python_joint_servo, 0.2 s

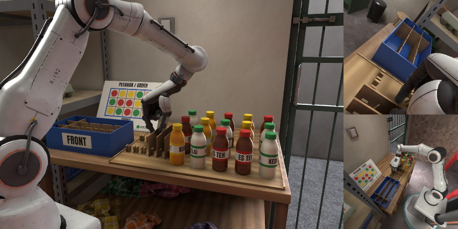R joints 15 26 87 2 102 -154, 584 -24 88, 0 0 -100, -15 99 0, 2, tips 21 50 177, 23 84 178, 9 62 106, -14 57 94, -30 56 85. Torso joints 385. Camera -200 -496 379, 86 45 -25, 46 -89 0
arm.servo_j([0.264, 0.457, 1.518, 0.031, 1.781, -2.692])
arm.gripper.move(0.002)
arm.move_thumb(0.021, 0.050, 0.177)
arm.move_index(0.023, 0.084, 0.178)
arm.move_middle(0.009, 0.062, 0.106)
arm.move_ring(-0.014, 0.057, 0.094)
arm.move_little(-0.030, 0.056, 0.085)
torso.move(0.385)

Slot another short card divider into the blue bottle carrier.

arm.servo_j([0.267, 0.456, 1.518, 0.029, 1.783, -2.695])
arm.gripper.move(0.000)
arm.move_thumb(0.021, 0.055, 0.177)
arm.move_index(0.023, 0.080, 0.178)
arm.move_ring(-0.014, 0.057, 0.093)
arm.move_little(-0.030, 0.056, 0.084)
